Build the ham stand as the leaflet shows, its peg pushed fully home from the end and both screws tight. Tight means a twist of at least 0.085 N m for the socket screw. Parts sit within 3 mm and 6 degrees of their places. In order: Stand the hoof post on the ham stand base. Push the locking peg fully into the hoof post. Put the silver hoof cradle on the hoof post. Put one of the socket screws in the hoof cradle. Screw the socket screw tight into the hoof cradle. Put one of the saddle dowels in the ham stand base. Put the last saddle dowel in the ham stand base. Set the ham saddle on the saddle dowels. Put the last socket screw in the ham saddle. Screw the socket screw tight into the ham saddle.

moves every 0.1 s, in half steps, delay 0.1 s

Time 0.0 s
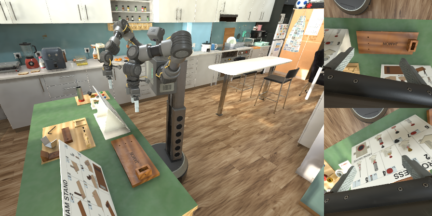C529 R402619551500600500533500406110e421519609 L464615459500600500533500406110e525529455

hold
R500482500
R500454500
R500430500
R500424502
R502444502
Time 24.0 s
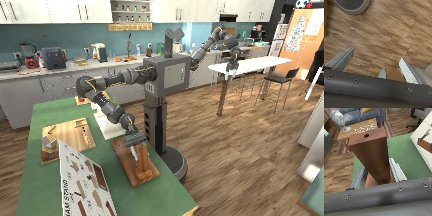C529 R480658402545550426414500448050e394589467 L647615593500600500576500565110e628529651

R500512502
R500512502
R500512500
R500510500
R500510500
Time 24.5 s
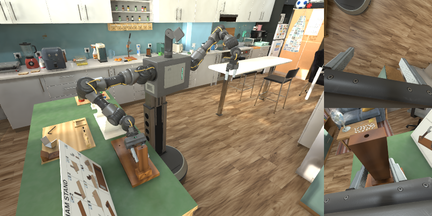C529 R480661402545550426414500448050e395590466 L647615593500600500576500565110e628529651

R500512502
R500512502
R500508500
hold
hold
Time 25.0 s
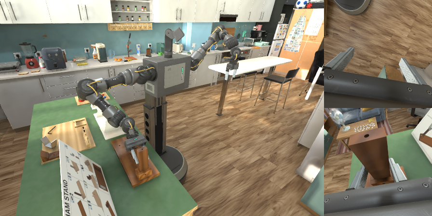C529 R480664402545550426414500448050e396592465 L647615593500600500576500565110e628529651

R500502500500500500513
hold
hold
hold
R497496505
R483480528
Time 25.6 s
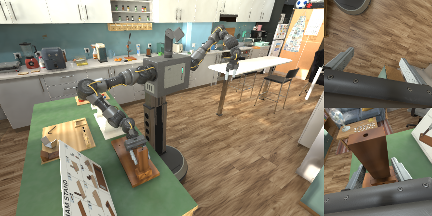C529 R480664402545550426414500448063e396592465 L647615593500600500576500565110e628529651

R465462553500500500471
R446450559500498502500
R432446549502494502500e451428576
R416446538502490502500
R400448533504488501500
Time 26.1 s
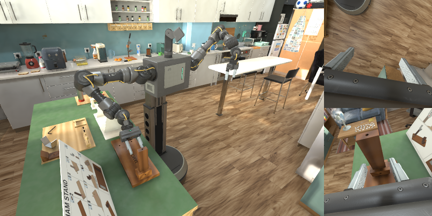C529 R470655412545551427415499447048e389580476 L647615593500600500576500565110e628529651

R389452537505486503500
R388458541507486503500
R387468550507484505500
R386478554505484505500
R387488558505484505500
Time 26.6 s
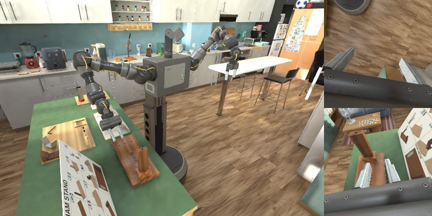C529 R443644422552555435422500438034e382558501 L647615593500600500576500565110e628529651

R389494559505482505500
R392502563507482505500
R390510567507480505500
R393520569505480505500
R393528569505480507500
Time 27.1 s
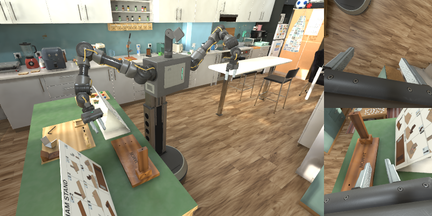C529 R415643438558560446432500427034e382550516 L647615593500600500576500565110e628529651

R399536568505480507500
R401544567507480507500
R408554564505480507500
R415562559505480507500
R432568547505480507500
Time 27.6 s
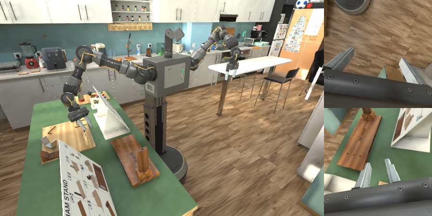C529 R390652456563566459446500416034e379556519 L647615593500600500576500565110e628529651

R447568534503482507500
R463564521503486507500
R476552513503490506500
R489530504
R498512500500498502500
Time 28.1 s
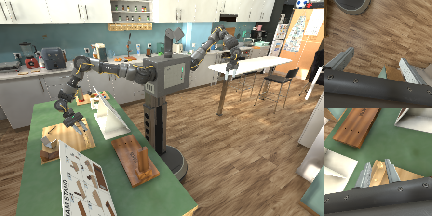C529 R377667464565570470457500410034e375569515 L647615593500600500576500565110e628529651

R500502500
hold
hold
R507518497e496512503
R515534493e495522505
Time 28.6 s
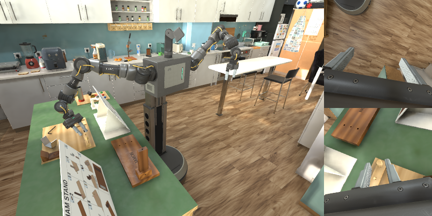C529 R376669465564571470458500409034e375570514 L647615593500600500576500565110e628529651

R519542492e495528505
R515538493e496526501
R509524496e498516500
hold
hold
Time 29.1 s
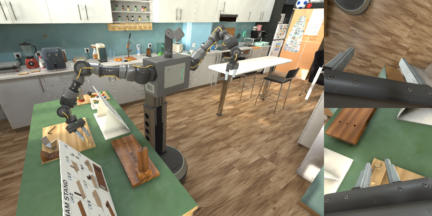C529 R380677463564571470458500409034e374576515 L647615593500600500576500565110e628529651

R500498500500500500466
hold
R500500500
hold
hold
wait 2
